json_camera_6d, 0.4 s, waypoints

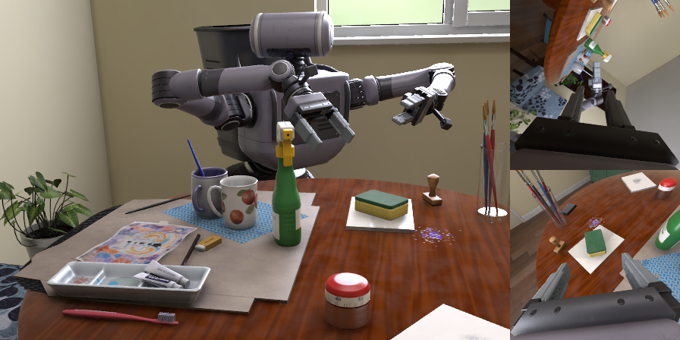R 171 -68 1241, 51 74 -43, -78 19 -60, 94. L 392 -153 1493, -64 26 -72, 29 -79 -54, 40. Camera 425, -3 -96 -28
{"right": {"position": [0.171, -0.068, 1.241], "rotation": [0.360, -0.640, -0.679, -0.779, 0.194, -0.596], "gripper": 0.094}, "left": {"position": [0.392, -0.153, 1.493], "rotation": [0.715, 0.553, -0.427, 0.287, -0.790, -0.542], "gripper": 0.040}}

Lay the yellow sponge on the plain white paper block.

{"right": {"position": [0.167, -0.081, 1.244], "rotation": [0.385, -0.606, -0.696, -0.779, 0.191, -0.597], "gripper": 0.094}, "left": {"position": [0.392, -0.153, 1.493], "rotation": [0.714, 0.550, -0.434, 0.280, -0.792, -0.543], "gripper": 0.040}}
